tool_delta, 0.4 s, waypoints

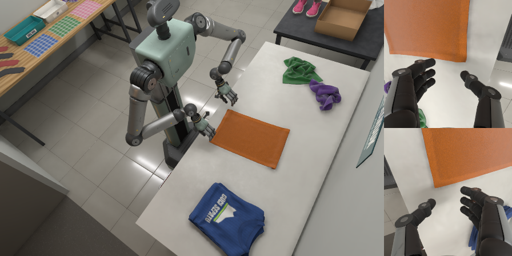R -92 1368 796, 34 91 -22, 76 -41 -51, 49, tips 0 -34 145, 23 33 146, 0 33 147, -23 33 146. L 67 1372 1050, 35 89 -30, -73 46 51, 50, tips 0 35 145, 23 -33 146, 0 -33 146, -23 -34 146. Base. Camera 2266, -12 84 53, 99 14 0

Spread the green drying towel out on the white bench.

R500618482496500500501t500500500i500500500m500501500r500500500 L460382489504498504499t500500500i500500500m500501500r500501500 B500501500
